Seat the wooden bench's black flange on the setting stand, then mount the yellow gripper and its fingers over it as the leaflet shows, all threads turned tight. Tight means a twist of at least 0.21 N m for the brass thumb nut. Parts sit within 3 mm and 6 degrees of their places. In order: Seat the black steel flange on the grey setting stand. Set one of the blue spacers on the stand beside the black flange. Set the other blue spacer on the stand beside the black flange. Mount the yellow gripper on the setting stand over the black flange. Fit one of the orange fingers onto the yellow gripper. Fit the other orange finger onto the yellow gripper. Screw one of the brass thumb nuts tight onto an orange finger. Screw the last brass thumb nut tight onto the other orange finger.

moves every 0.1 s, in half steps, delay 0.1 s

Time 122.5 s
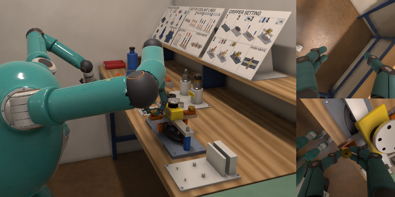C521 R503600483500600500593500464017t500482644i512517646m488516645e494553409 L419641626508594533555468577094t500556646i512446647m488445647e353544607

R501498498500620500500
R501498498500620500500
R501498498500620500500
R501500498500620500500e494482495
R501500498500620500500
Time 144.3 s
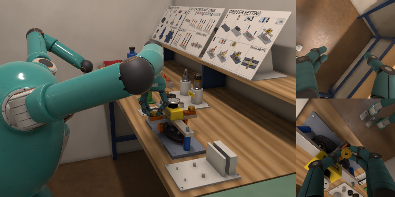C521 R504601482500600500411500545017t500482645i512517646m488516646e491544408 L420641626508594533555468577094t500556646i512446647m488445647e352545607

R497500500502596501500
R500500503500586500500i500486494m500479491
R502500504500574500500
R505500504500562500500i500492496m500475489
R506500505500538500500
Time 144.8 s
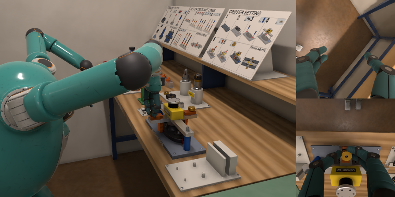C521 R503601482499600500469500595014t500483645i512510644m488520647e489541407 L419641625508594533555468577094t500556646i512446647m488445647e352545607

Ri500494498
R508500503501504498500
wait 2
R509502504t500518492i500497498m500479492
R509498504t500506498i500499500m500493498
R509484504t500499500i500501500m500501500
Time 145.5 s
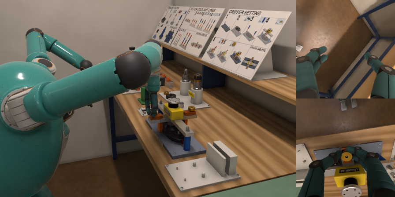C521 R502601482499600500480500598014t500484645i512509644m488520647e489540407 L419641625508594533555468577094t500556646i512446647m488445647e352545607

R508468503t500498500i500502500m500502500e492480501
R502456494t500497500i500503500m500503500
R493450482t500497499i500503499m500504499
R480448463t500488500i500516501m500510499
R470444446t500482501i500524502m500516500
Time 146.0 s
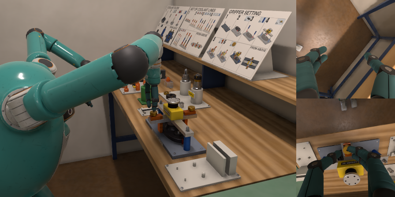C521 R503592480500600500481499598021t500480645i512513644m488524647e487536406 L419641626508594533555468577094t500556646i512446647m488445647e352545607

R465440437t500484501m500512500
R464442434i500514501
R470452443
R476464455
R486478472
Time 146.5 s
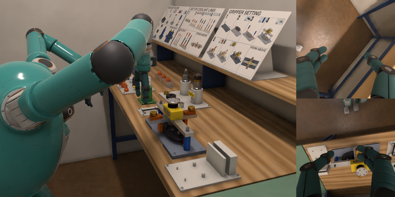C521 R494577465500600501481499598058t500462646i512536647m488538647e479532391 L419641625508594533555468577094t500556646i512446647m488445647e352545607

R491486486
R496494495
hold
hold
hold
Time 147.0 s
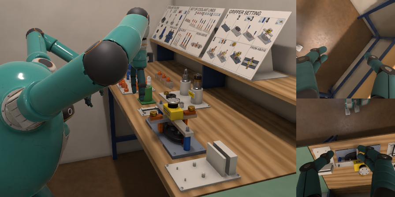C521 R492573460500600500480500598059t500461646i512537647m488538647e476531388 L419641626508594533555468577094t500556646i512446647m488445647e352545607

hold
hold
hold
hold
hold
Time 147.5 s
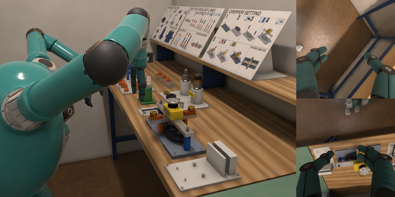C521 R492574460500600500480500598059t500461646i512537647m488538647e477531388 L419641626508594533555468577094t500556646i512446647m488445647e352545607

hold
hold
hold
hold
hold
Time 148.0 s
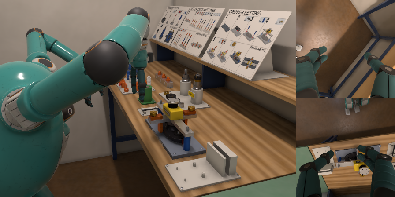C521 R492574460500600500480500598059t500461646i512537647m488538647e477531388 L419641626508594533555468577094t500556646i512446647m488445647e352545607

done
